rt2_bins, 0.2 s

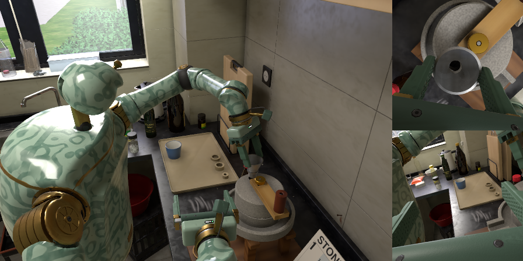R 388 -122 363, -15 99 -7, 99 15 -1, 110. L 547 115 312, 30 -24 -92, -65 -76 -1, 58. Base. Camera 400 -669 863, -3 87 -49, 100 2 -3

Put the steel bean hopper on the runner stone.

0 128 128 128 128 128 128 0 129 124 123 128 128 128 143 128 128 128
